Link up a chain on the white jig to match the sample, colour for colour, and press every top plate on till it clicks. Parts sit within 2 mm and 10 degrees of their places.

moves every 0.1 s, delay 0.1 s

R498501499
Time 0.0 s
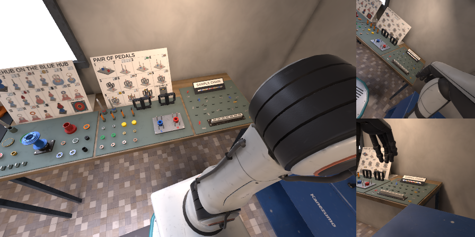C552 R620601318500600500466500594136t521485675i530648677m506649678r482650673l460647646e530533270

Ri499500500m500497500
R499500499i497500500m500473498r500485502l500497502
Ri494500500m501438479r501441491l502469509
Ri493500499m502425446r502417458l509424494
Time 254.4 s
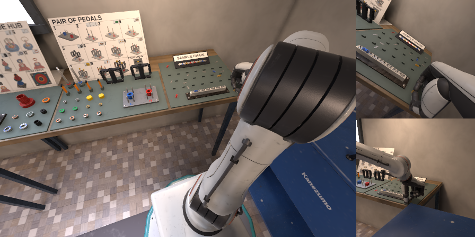C551 R574628394494600502477497597000t524554655i526577657m509561605r486557593l470556584e530532280

Rt501505498i501496498r500500496l501500496
Rt500505498m500500496r500500497l501500499
Rl501500499
hold
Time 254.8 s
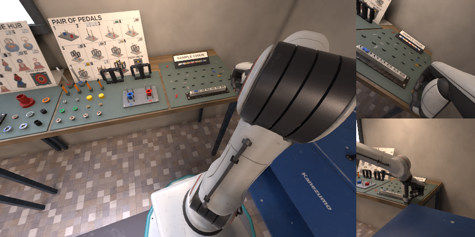C551 R574628394494600502477497597000t525554655i527577657m509561599r486557589l470556581e530532280

hold
Rl501499499
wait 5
R498499499
R498496499
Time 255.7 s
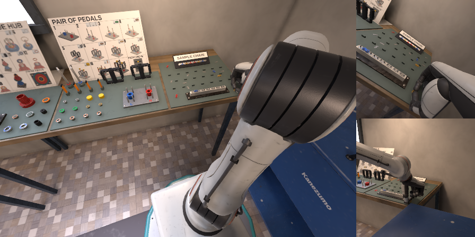C551 R574628394494600502477497597000t524554655i527576657m509561599r487557588l471555580e529532280

R499493499
R499491500
R499490500
R499490499
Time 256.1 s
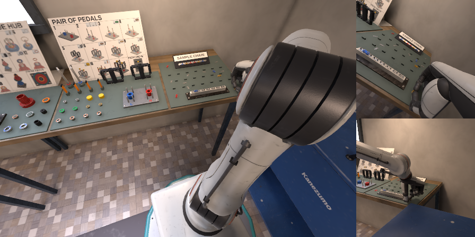C551 R574625394494600502477497597000t524554655i527576657m509561599r487557588l471555580e529532279

R499492499
R499494499
R499497500
hold
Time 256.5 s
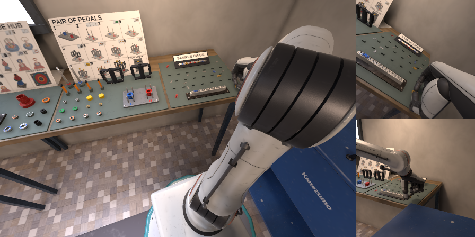C551 R574621394494600502477497597000t524554655i527577657m509561599r487557588l471555580e528532278

hold
hold
R493492499
R486486498
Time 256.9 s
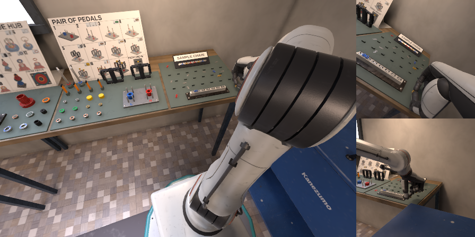C551 R573620394494600502477497597000t524554655i527577657m509561599r487557588l471555580e528532278

R476486497
R466492496
R456496495500501500500
R450499495
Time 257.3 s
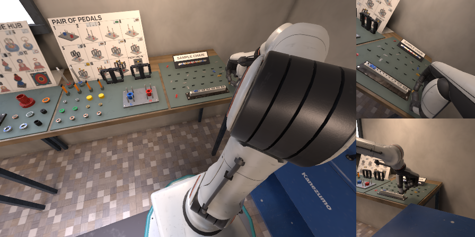C551 R559616393494600502478497598000t524554655i527577657m509561599r487557588l471555580e522531270

R449501495
R450501495
R455500495500501501500
R462500495
